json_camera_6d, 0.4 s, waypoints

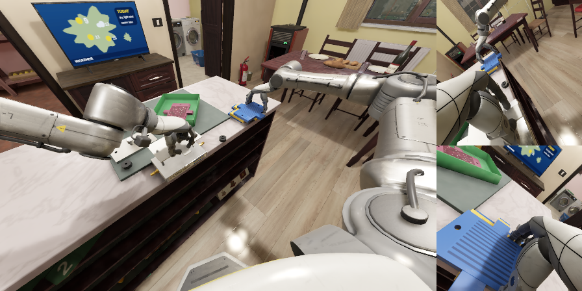R 202 -207 789, -1 69 72, -68 -54 50, 91, tips 10 -3 134, 25 104 135, 6 105 135, -11 105 131. L -114 14 484, 5 69 72, -72 53 -45, 10, tips 17 -33 123, 18 -69 124, 7 -49 67, -11 -47 60. Base. Head -19 46. Camera 465, 0 -70 -72
{"right": {"position": [0.202, -0.207, 0.789], "rotation": [-0.737, 0.484, -0.471, -0.675, -0.539, 0.504], "gripper": 0.091, "thumb": [0.010, -0.003, 0.134], "index": [0.025, 0.104, 0.135], "middle": [0.006, 0.105, 0.135], "ring": [-0.011, 0.105, 0.131]}, "left": {"position": [-0.114, 0.014, 0.484], "rotation": [0.695, 0.494, -0.522, -0.717, 0.529, -0.454], "gripper": 0.010, "thumb": [0.017, -0.033, 0.123], "index": [0.018, -0.069, 0.124], "middle": [0.007, -0.049, 0.067], "ring": [-0.011, -0.047, 0.060]}, "base": [0.000, 0.000, 0.000], "head": [-0.325, 0.798]}

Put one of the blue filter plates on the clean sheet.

{"right": {"position": [0.202, -0.206, 0.789], "rotation": [-0.737, 0.484, -0.472, -0.675, -0.536, 0.507], "gripper": 0.076, "thumb": [0.014, 0.049, 0.128], "index": [0.023, 0.073, 0.135], "middle": [0.006, 0.088, 0.135], "ring": [-0.011, 0.097, 0.132]}, "left": {"position": [-0.114, 0.034, 0.504], "rotation": [0.695, 0.490, -0.526, -0.717, 0.524, -0.460], "gripper": 0.000, "thumb": [0.017, -0.042, 0.120], "index": [0.019, -0.061, 0.121], "middle": [0.007, -0.049, 0.067], "ring": [-0.011, -0.047, 0.060]}, "base": [0.000, 0.000, 0.000], "head": [-0.324, 0.798]}
